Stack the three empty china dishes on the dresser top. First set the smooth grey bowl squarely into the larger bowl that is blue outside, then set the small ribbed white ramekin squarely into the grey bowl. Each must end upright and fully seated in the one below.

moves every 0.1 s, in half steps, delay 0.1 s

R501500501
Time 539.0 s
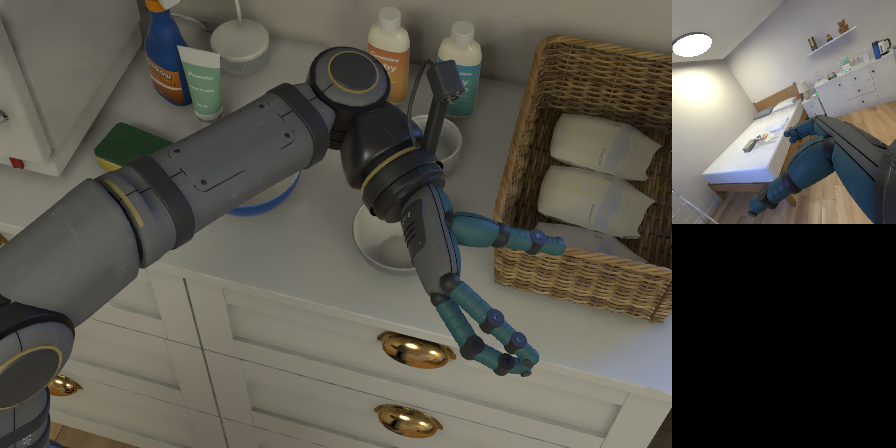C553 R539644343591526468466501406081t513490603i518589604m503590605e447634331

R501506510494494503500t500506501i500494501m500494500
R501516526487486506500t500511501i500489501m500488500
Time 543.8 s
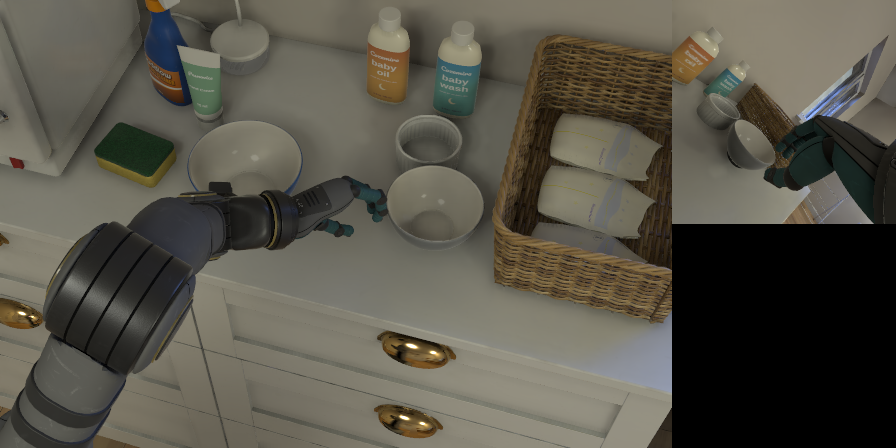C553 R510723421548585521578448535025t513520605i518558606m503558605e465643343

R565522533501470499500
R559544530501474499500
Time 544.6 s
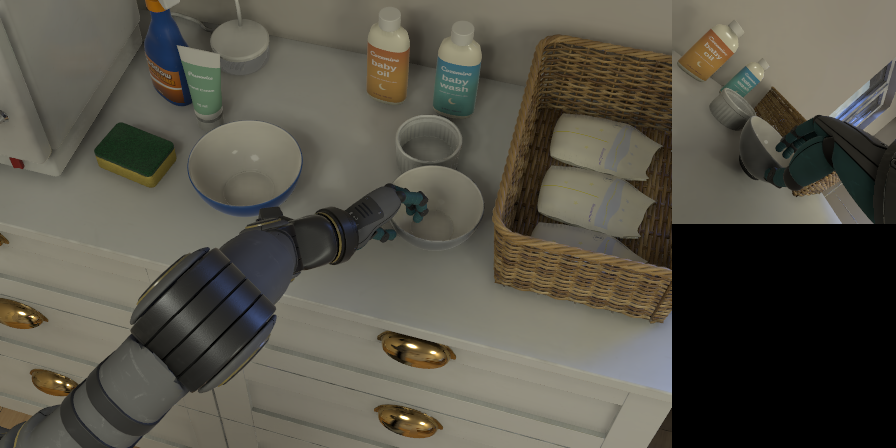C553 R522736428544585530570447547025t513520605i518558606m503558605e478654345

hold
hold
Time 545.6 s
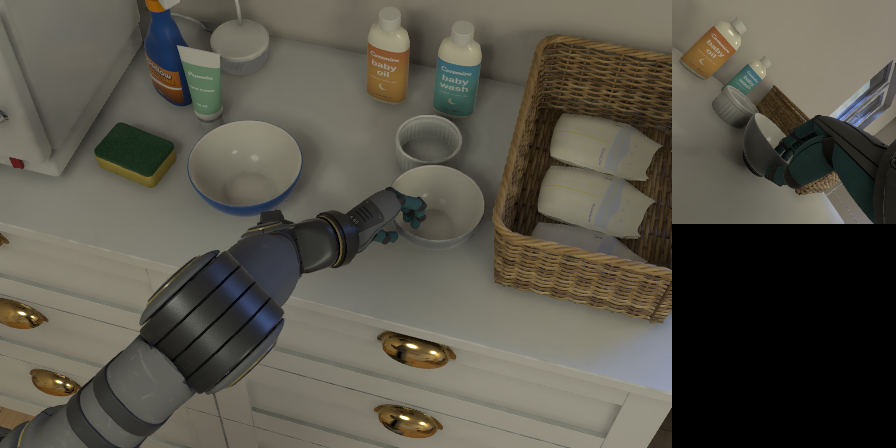C553 R522737428544585530570447547017t513522605i518551605m504553605e480655345

Rm500495500
Ri500496500m500495500
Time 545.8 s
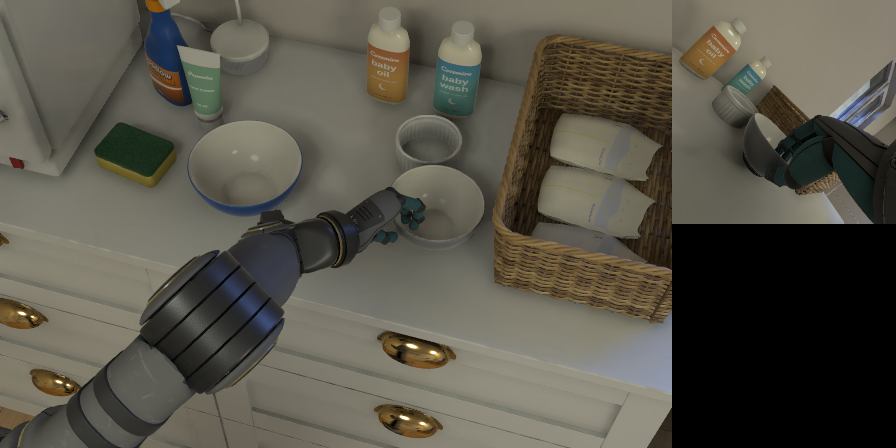C553 R522737428544585530570447547014t513522605i518548605m504550605e480655345

Ri500495500m500495500
Rm500495500
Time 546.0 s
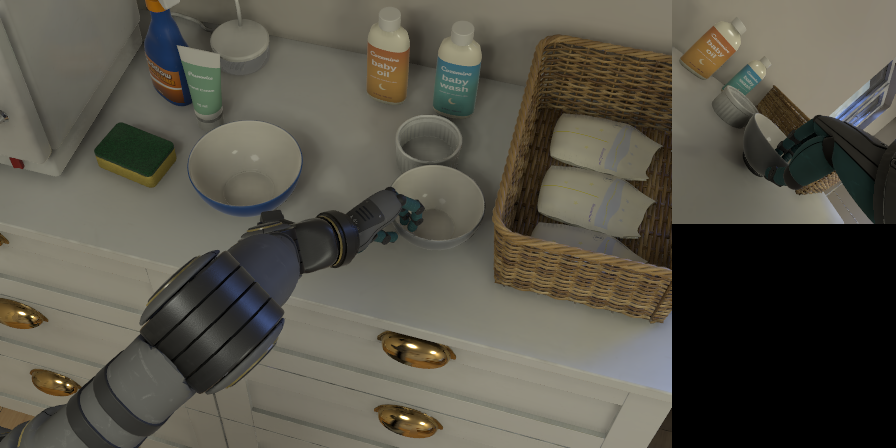C553 R522737428544585530570447547012t513522605i518545605m504547605e480655345

Rt500503500i500498500m500499500
Rt501513497i499493497m500497498
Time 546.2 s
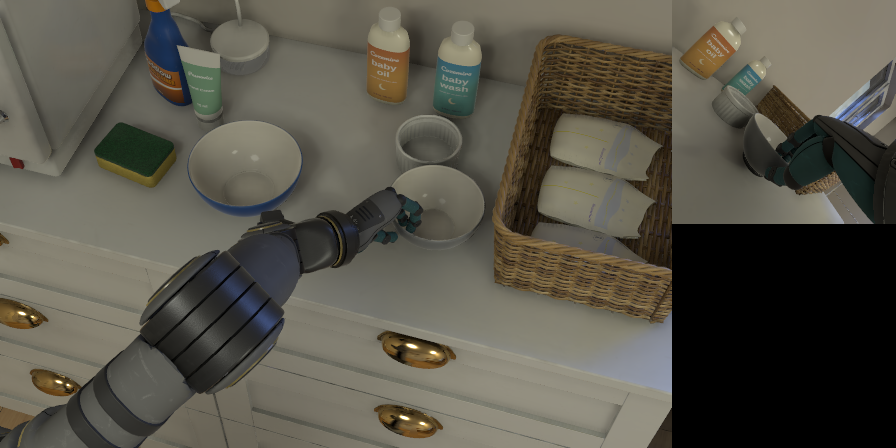C553 R522737428544585530570447547009t513522605i518543606m503544605e480655345

Rt502525492i499486493m500494496
Rt504534484i498480488m501490494
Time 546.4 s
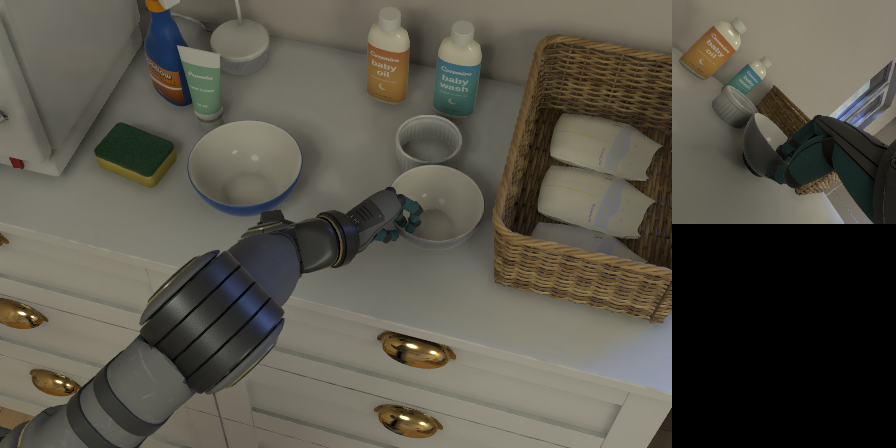C553 R522737428544585530570447547003t513526604i517540605m503544604e480655345

R500496500t505534483i499481488m501490495
R500484500t506535482i499481489m501488495
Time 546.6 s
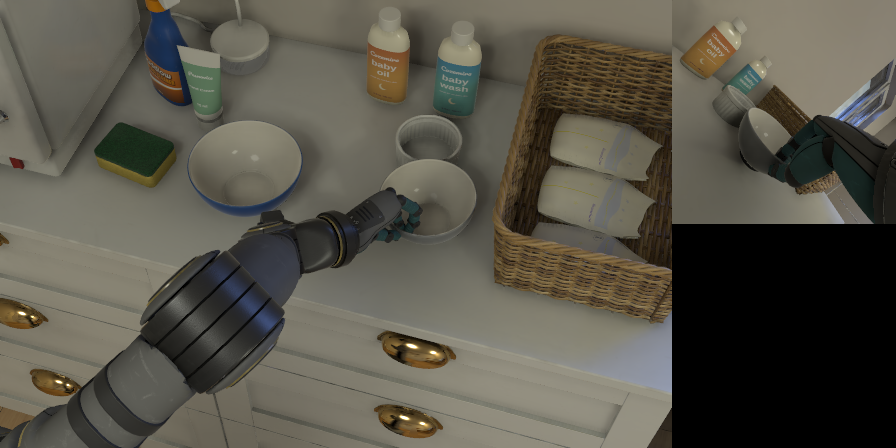C553 R522737428544585530570447547000t512528604i516538604m505543604e480655345

R499468501m498489494
R491448502i498480488m499488494
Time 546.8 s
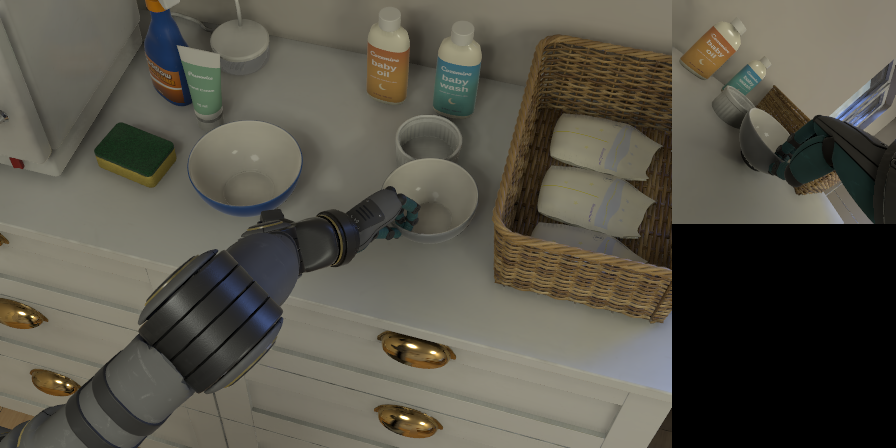C553 R522736428544585530570447547000t512530604i517539604m504543605e480655345

R483430505500498500500t505530484i497478486m501487492
R464414508500492500500
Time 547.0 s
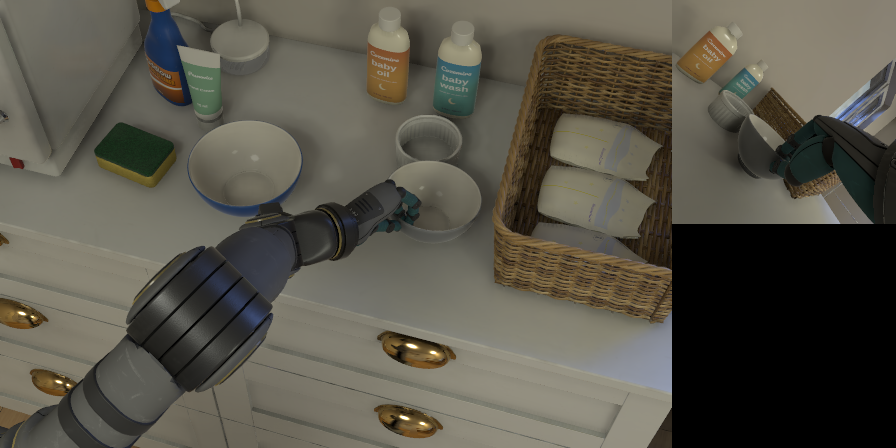C553 R522732428544585530570447547000t512530603i518540605m504543605e478653344

R448402511500486500500
R427404515500478500500
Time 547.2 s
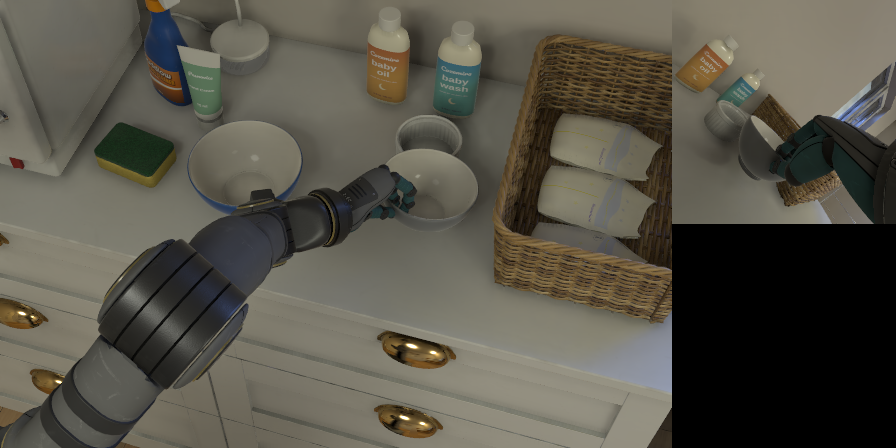C553 R519726429543585530570447549000t512530603i518540605m503543605e474648343

R411412518500474500500e414444467
R395434521500470500500
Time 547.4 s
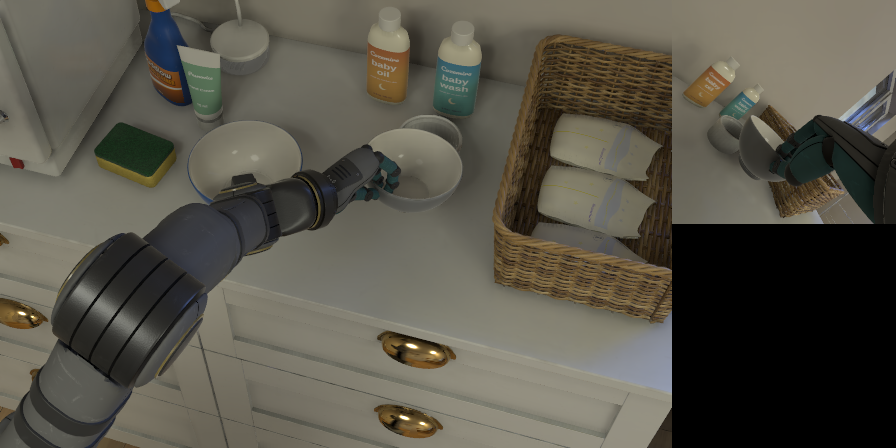C553 R513718430541585533567447553000t512530603i518540605m503543605e467643340

R384458524499468501500
R377480525499468501500
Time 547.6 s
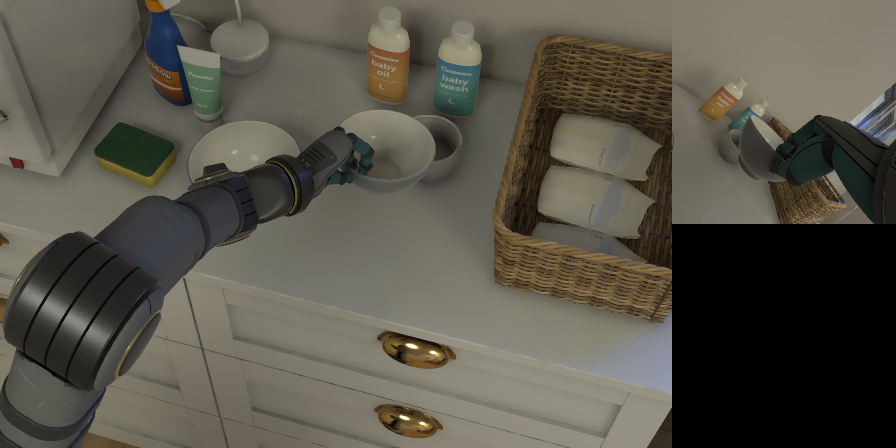C553 R505713432538585536562447558000t512530603i518540605m503543605e460639338

R373494526499468501500
R374502527500468500500
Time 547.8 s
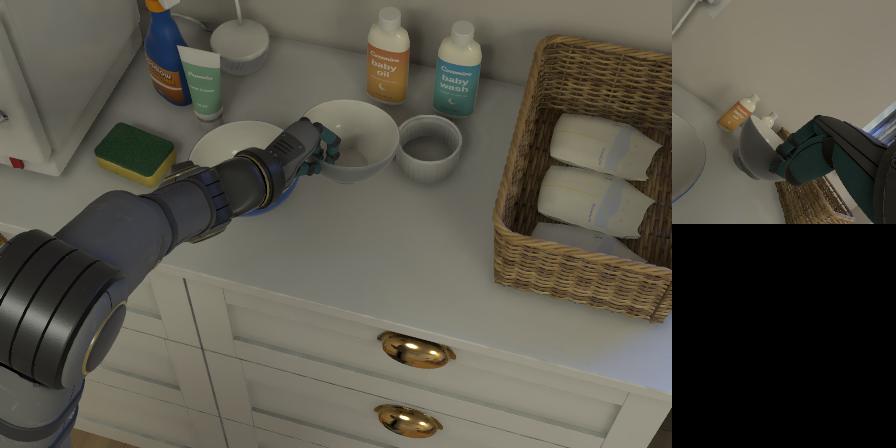C553 R495711434535585539557448564000t512530603i518540605m503543605e455637337

R378508526500472500500
R390512524500478500500e492500510
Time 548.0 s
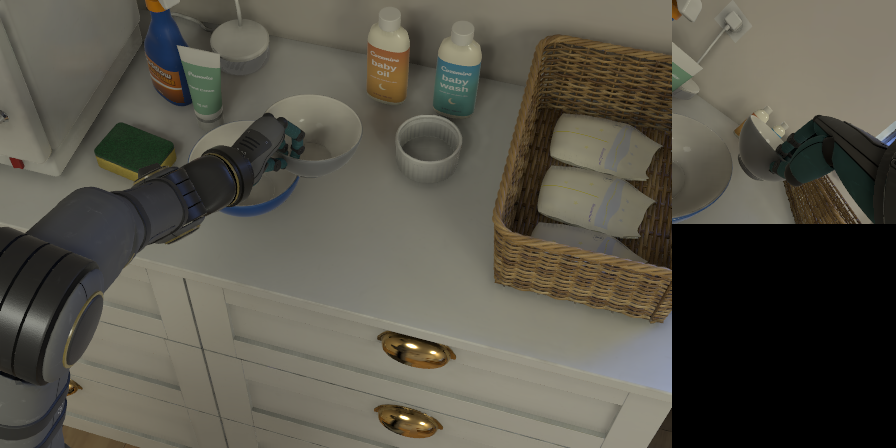C553 R485711436531585542551448568000t512530603i518540605m503543605e451635337

R403514520500482500500
R423516516
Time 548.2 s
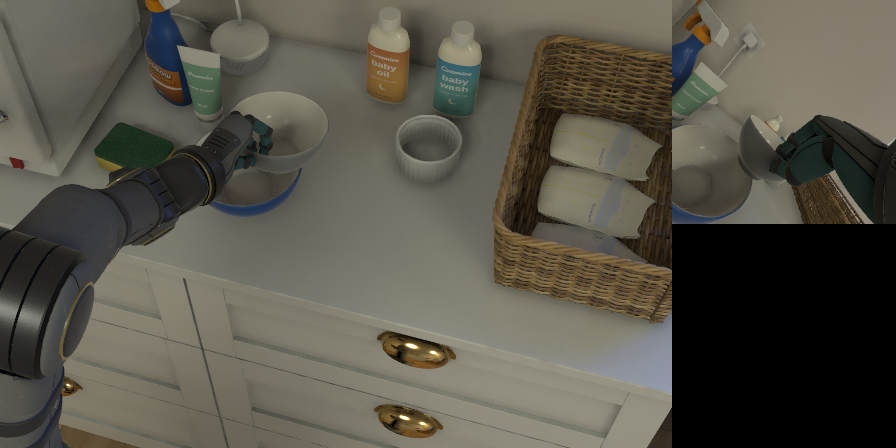C553 R476712438529585543547448571000t512530603i518540605m503543605e450635337

R441514513
R464510508
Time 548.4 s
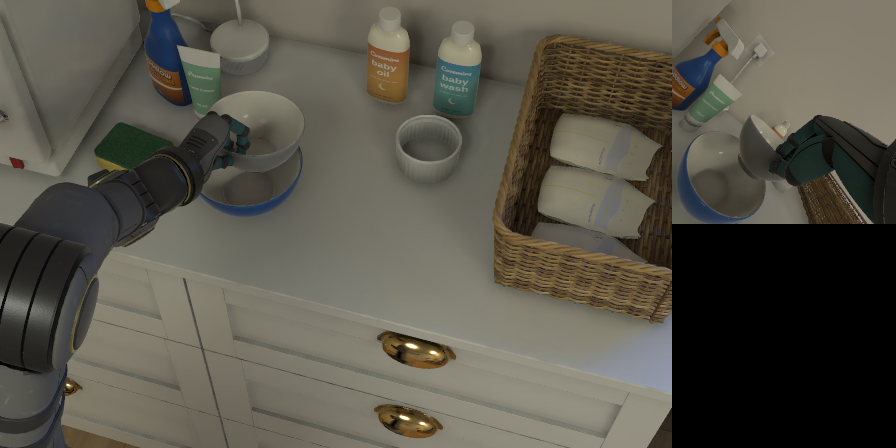C553 R470714439527586544545448573000t512530603i518540605m503543605e451636339

hold
Rt506530484m502487491
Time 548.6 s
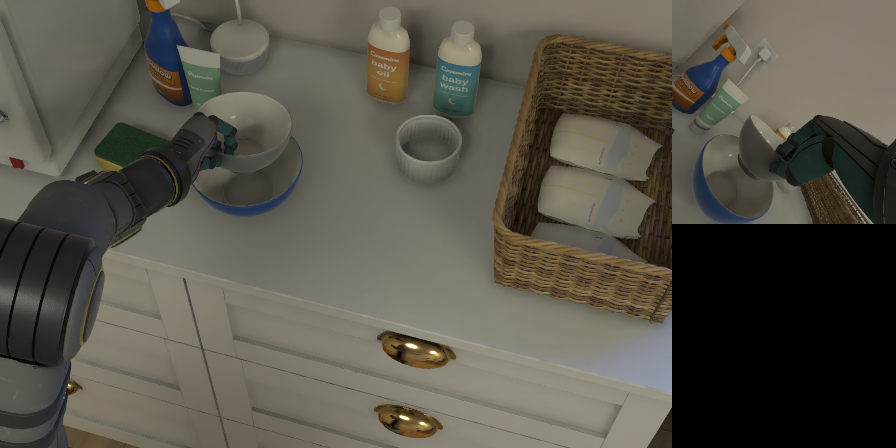C553 R467715440527586544545448573000t512530603i518540605m503543605e451636340

hold
R500498500
